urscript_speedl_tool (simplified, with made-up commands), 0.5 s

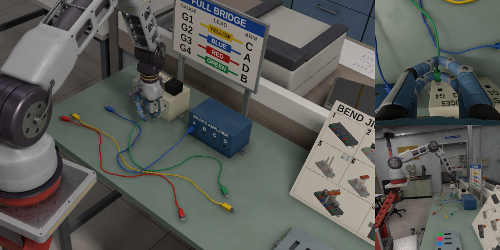R -63 1078 1328, 0 100 0, -72 0 70, 0, tips 19 -3 147, 18 7 148, -18 11 146, -18 -13 146. Base. Camera 1141, 4 64 77, 100 -6 0

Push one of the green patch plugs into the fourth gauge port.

speedl(in_tool([-0.009, 0.001, 0.016, 0.00, 0.00, 0.00]), a=5)
rq_move(255)
set_thumb([0.000, 0.000, 0.000])
set_index([0.000, 0.000, 0.000])
set_middle([0.000, 0.000, 0.000])
set_ring([0.000, 0.000, 0.000])
set_base([0.000, 0.000, 0.000])
